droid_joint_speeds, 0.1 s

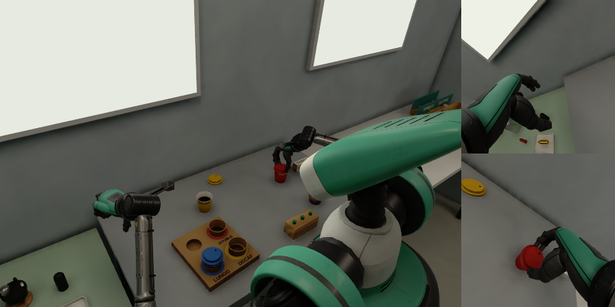R joints 15 76 -12 106 51 -64 43, 500 -448 79, 1 -1 -100, 94 -33 1, 47, tips 16 13 124, 24 75 125, 6 74 124, -10 42 56, -22 42 51. L joints 42 41 -19 113 26 -80 32, 588 262 211, 34 3 -94, -94 -7 -34, 80, tips 15 1 124, 24 -94 125, 7 -94 125, -10 -40 66, -22 -39 59. Torso joints 294. Base. Camera -85 537 852, 56 -63 -54, -73 -68 3

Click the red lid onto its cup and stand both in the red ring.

[0.08, -0.08, -0.05, -0.09, -0.02, -0.02, -0.08, 0.67, 0.000, 0.000, 0.000, 0.000, 0.000, 0.000, 0.000, 0.000, 0.000, 0.000, 0.000, 0.000, 0.000, 0.000, 0.000, 0.05, -0.05, -0.06, -0.06, -0.04, 0.00, -0.01, 0.17, 0.000, 0.000, 0.000, 0.000, 0.000, 0.000, 0.000, 0.000, 0.000, 0.000, 0.000, 0.000, 0.000, 0.000, 0.000, 0.001, 0.000, 0.000, 0.00]
